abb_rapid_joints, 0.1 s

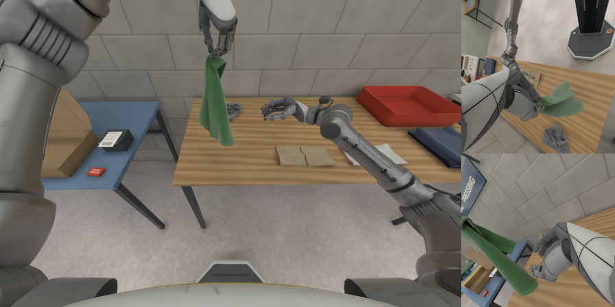R joints 29 52 -24 118 74 -36 68, 644 -139 275, -4 94 -34, 100 5 3, 30, tips 15 28 134, 25 74 135, 7 74 135, -11 74 131. L joints 98 40 -47 87 104 -101 -55, 651 52 487, 46 22 -86, 45 77 44, 0, tips 18 -47 132, 19 -64 136, 6 -60 135, -11 -55 131. Torso joints 726. Base. Head 0 49. Camera 134 -1 622, 66 0 -75, 0 -100 0
T_ROB_R: MoveAbsJ [29.4,52.4,-23.6,118.5,73.9,-36.2,68.3], vmax, fine, tool0;
T_ROB_R: g_MoveTo 29.8;
T_ROB_R: Set_thumb [14.8,27.9,134.1];
T_ROB_R: Set_index [24.7,73.8,135.1];
T_ROB_R: Set_middle [6.6,73.9,135.3];
T_ROB_R: Set_ring [-11.2,74.3,131.4];
T_ROB_L: MoveAbsJ [98.4,40.0,-47.5,87.3,103.5,-101.5,-54.7], vmax, fine, tool0;
T_ROB_L: g_MoveTo 0.0;
T_ROB_L: Set_thumb [18.2,-47.3,131.9];
T_ROB_L: Set_index [18.7,-63.9,136.0];
T_ROB_L: Set_middle [6.3,-59.9,134.9];
T_ROB_L: Set_ring [-11.0,-55.2,131.4];
Set_torso [726.5];
Set_base [0.0,0.0,0.0];
Set_head [0.1,48.6];

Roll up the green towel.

T_ROB_R: MoveAbsJ [30.0,52.6,-24.0,117.8,75.2,-36.3,67.0], vmax, fine, tool0;
T_ROB_R: g_MoveTo 30.1;
T_ROB_R: Set_thumb [15.2,27.6,133.5];
T_ROB_R: Set_index [24.7,74.0,135.2];
T_ROB_R: Set_middle [6.6,73.2,134.9];
T_ROB_R: Set_ring [-11.3,74.0,131.4];
T_ROB_L: MoveAbsJ [99.7,40.7,-50.3,89.2,103.3,-101.1,-61.9], vmax, fine, tool0;
T_ROB_L: Set_thumb [21.4,-73.9,118.4];
T_ROB_L: Set_index [21.1,-40.9,126.3];
T_ROB_L: Set_middle [6.1,-50.1,129.9];
T_ROB_L: Set_ring [-11.0,-56.0,131.4];
Set_base [-0.1,-0.2,0.0];
